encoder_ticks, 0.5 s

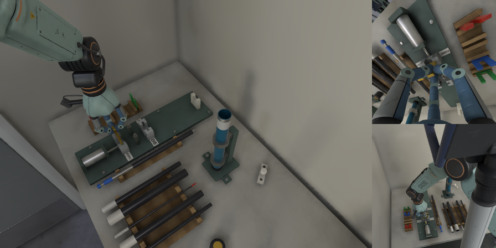R joints -50 39 101 -17 41 25, 308 366 77, 1 -12 -99, 78 62 -7, 1, tips 0 -9 146, 6 3 145, -8 5 146. Torso joints 260. Camera 332 -126 694, 23 54 -81, 90 -43 -3
1484,2496,3191,1852,2512,2327,1,0,-9,146,6,3,145,-8,5,146,260

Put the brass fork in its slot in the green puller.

1485,2500,3191,1850,2508,2329,0,-1,5,138,-3,-2,140,6,-10,135,260
